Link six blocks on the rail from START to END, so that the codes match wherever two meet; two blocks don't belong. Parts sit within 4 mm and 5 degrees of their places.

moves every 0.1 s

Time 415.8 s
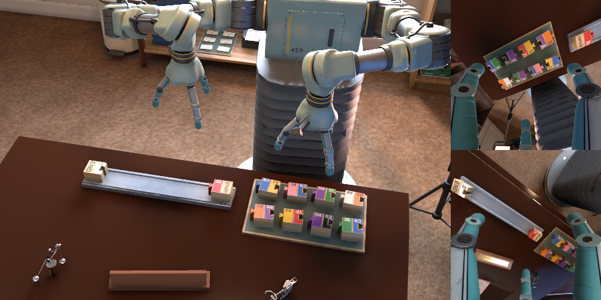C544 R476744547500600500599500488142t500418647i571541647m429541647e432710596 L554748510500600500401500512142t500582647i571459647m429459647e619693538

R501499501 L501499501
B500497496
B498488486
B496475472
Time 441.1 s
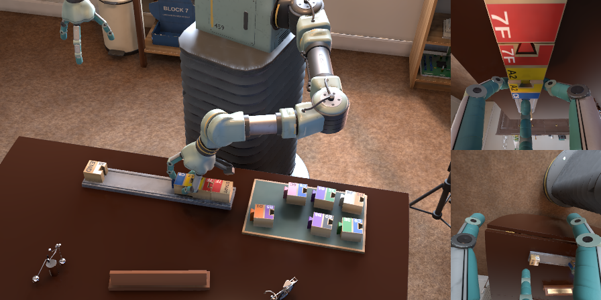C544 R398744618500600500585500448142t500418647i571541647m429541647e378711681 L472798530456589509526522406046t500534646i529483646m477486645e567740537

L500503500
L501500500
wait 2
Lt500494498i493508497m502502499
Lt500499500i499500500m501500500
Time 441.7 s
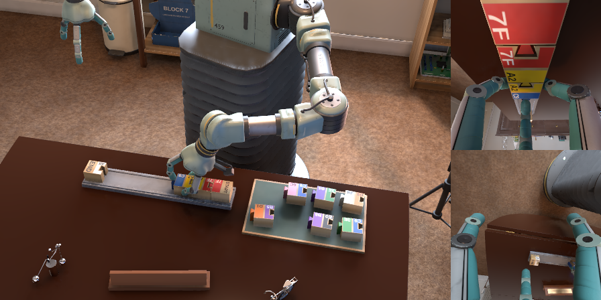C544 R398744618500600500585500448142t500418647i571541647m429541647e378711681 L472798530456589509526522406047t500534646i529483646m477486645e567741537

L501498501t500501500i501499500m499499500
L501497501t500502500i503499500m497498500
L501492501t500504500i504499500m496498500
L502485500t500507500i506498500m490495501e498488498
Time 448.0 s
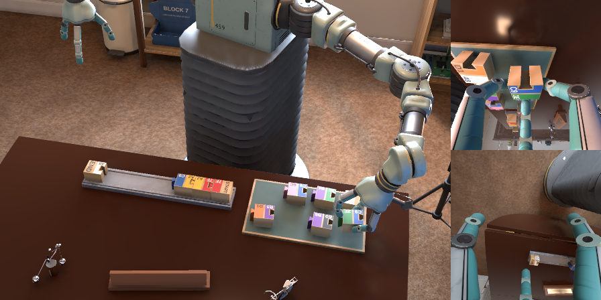C544 R398744618500600500585500448142t500418647i571541647m429541647e378711680 L581791493460591506532520407046t500534646i528482646m476486645e620729558

L438466521
L426479525i485514493
L420489527500501501500
L417495529500501502500
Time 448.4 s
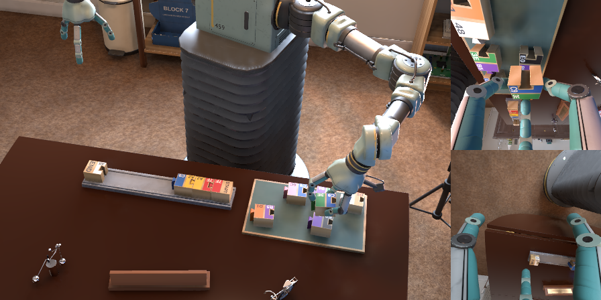C544 R398744618500600500585500448142t500418647i571541647m429541647e378711680 L560783499460591506532520407046t500534646i528483646m477486645e619728557

L416497529500501503500
L416498529500501503500e470503478
L416498529500501503500e466502477
L417499529501501503500i485514494m510506496
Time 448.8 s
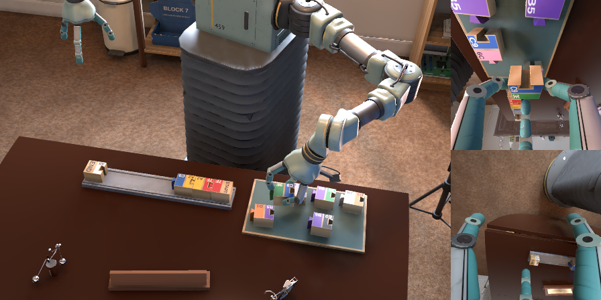C544 R398744618500600500585500448142t500418647i571541647m429541647e378711680 L538783507458591507530521407046t500534646i528483646m477486645e612729551

L417498529501501503500
L417498529501501503500
L417498529500501503500
L417498528500501503500
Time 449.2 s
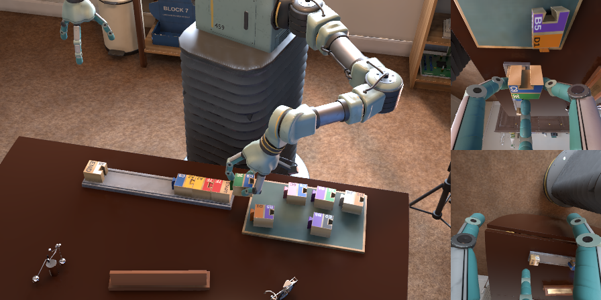C544 R398744618500600500585500448142t500418647i571541647m429541647e378710680 L508783516456589508529523407046t500534646i529483646m477486646e598730544

L417499528
L417500528500501502500i485515493m509506496
L418502528500501502500e430504485
L421505527500501503500
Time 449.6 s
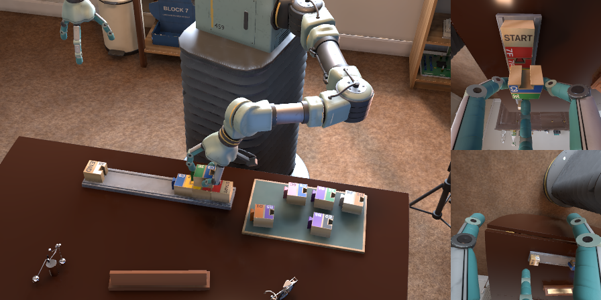C544 R398744618500600500585500448142t500418647i571541647m429541647e378710681 L483783525454588509527523407046t500534646i529483646m477486645e578732538

L429508525
L441511521
L456510516
L471507511
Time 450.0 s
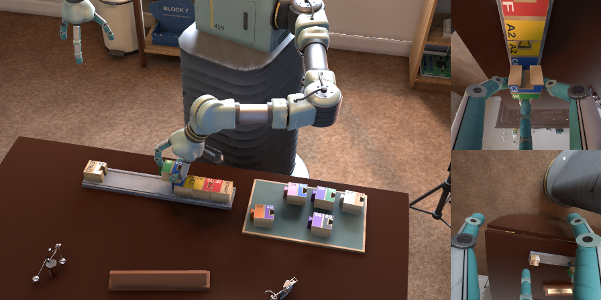C544 R397744618500600500585500448142t500418647i571541647m429541647e378711681 L464786531453588509526524407046t500534646i529483646m477486645e560734536

L484503506
Lm508505497
hold
L501499501
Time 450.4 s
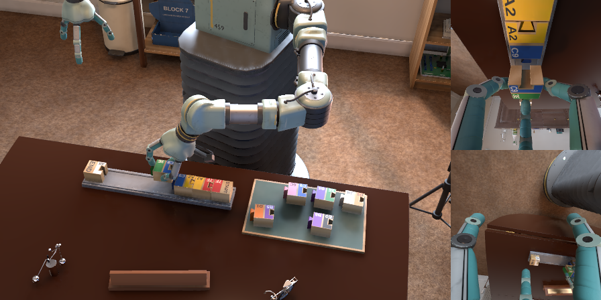C544 R398744618500600500585500448142t500418647i571541647m429541647e378711681 L458787533452587509526524407046t500534646i529483646m477486646e556735536

hold
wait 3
L503499500
hold
Li485515493m507505497
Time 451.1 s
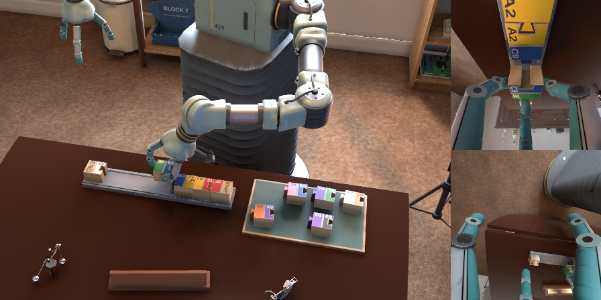C544 R397744618500600500585500448142t500418647i571541647m429541647e378711681 L458788533452587509526524406046t500534646i529483646m477486646e556735536

L502499500
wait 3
Lm506505498
hold
hold
